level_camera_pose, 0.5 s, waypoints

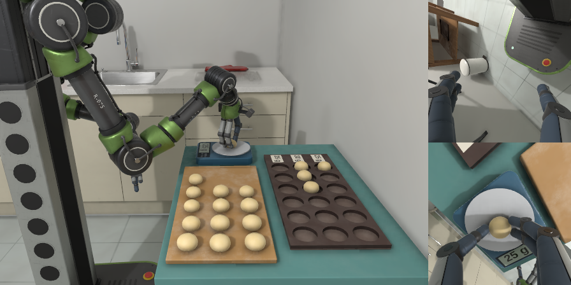R 51 442 1100, 0 100 0, -51 0 -86, 33, tips 0 -26 145, 12 23 146, -12 25 146. L -308 638 1163, 20 76 -62, -24 65 72, 126, tips 0 75 145, 12 -74 147, -12 -74 147. Base. Camera 1351, -1 38 93, 100 2 0
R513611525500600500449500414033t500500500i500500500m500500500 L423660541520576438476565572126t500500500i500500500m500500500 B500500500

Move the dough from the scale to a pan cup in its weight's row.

R516607523500600500448500415016t500505499i500496499m500496499
